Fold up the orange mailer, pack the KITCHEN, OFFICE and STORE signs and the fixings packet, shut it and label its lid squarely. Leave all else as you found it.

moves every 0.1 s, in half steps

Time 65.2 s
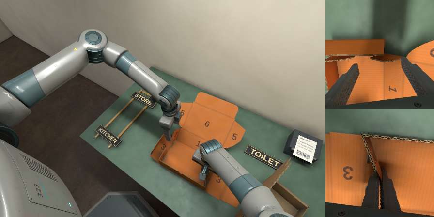C554 R530733318501600499418501557004e548621248 L494708361501600499545501590090e424604399

L512568505504530504500
L497546492
L486520477
L480502468
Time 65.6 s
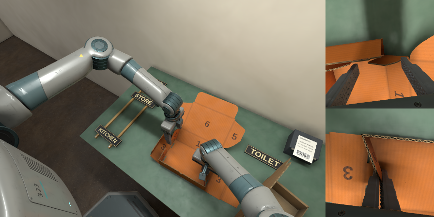C554 R530733318501600499418501557004e548621248 L494715360500600500553500585090e427610396

L474492463
L471490457e504488498
L468496455
L470500453
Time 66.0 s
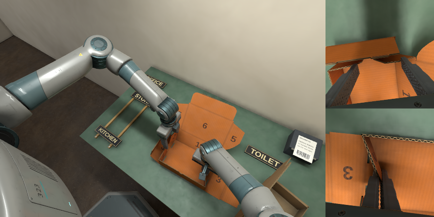C554 R530733318501600499418501557004e548621248 L490714353500600501553499585091e427608396

L470508453
L470514456
L474520463
L479522470
